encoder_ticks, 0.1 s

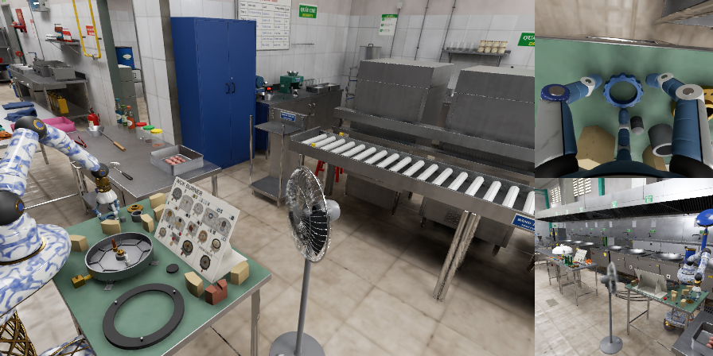R joints -37 52 -31 105 44 35 24, 503 102 14, 1 0 -100, 70 -71 1, 71, tips 0 -43 147, 38 22 146, -38 22 146. Torso joints 593. Base. Camera -374 -1114 880, 83 35 -44, 40 -92 3
1628,2642,1697,3246,2554,2446,2318,71,0,-43,147,38,22,146,-38,22,146,593,0,0,2048

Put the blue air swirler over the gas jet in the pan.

1628,2642,1697,3245,2554,2447,2319,62,0,-39,147,34,19,146,-34,20,146,592,0,0,2048
